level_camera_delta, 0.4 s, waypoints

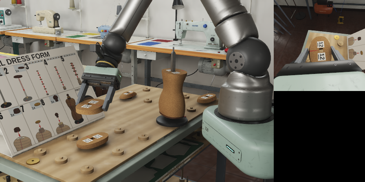R -133 335 1030, -27 71 -65, -93 -1 37, 77. Base. Camera 492, 0 27 96, 100 1 0

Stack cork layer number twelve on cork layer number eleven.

R586423581500473499492 B500500500
